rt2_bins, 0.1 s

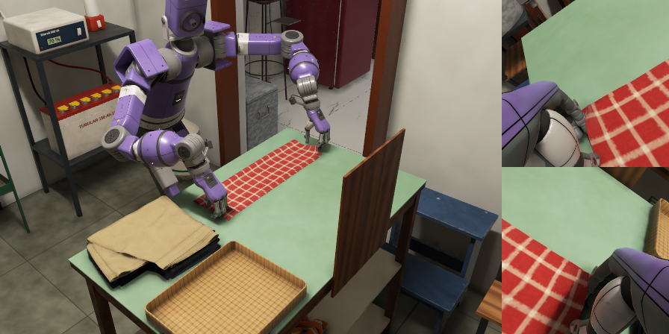R 568 -339 826, -24 6 -97, 97 2 -24, 26, tips 15 26 124, 21 67 125, 4 67 125, -13 68 121. L 581 189 829, -25 -6 -97, -97 1 25, 27, tips 15 -26 124, 21 -68 125, 4 -68 125, -12 -68 121. Base. Camera 1478 -1181 1766, -56 63 -54, 76 65 -2

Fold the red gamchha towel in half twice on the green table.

0 128 122 129 126 124 128 185 128 128 128 128 128 128 128 128 128 128 128 128 128 134 129 130 123 128 184 128 128 128 128 128 128 128 128 128 128 128 128 128 128 128
